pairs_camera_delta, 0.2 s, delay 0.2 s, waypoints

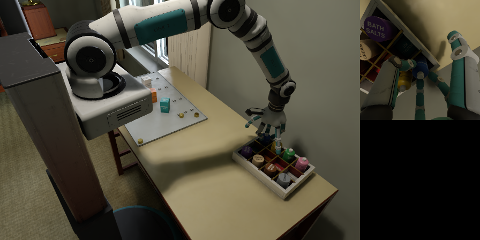R 374 67 1041, 0 77 64, 87 -32 39, 37, tips 0 -27 146, 90 -29 145, 16 22 146, -15 21 146, -94 -31 144. Base. Camera 799, 0 -77 -64

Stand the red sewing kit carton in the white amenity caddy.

position x=-40 y=-51 z=-17 rotation rx=+0.0 ry=+0.5 rz=+0.2 grip=+26 thumb thumb_x=+0 thumb_y=-13 thumb_z=+0 index index_x=+21 index_y=-7 index_z=-14 middle middle_x=+7 middle_y=+10 middle_z=+0 ring ring_x=-8 ring_y=+11 ring_z=+0 little little_x=-16 little_y=-5 little_z=-12 | base forward=+0 left=+0 turn_left=+0.0
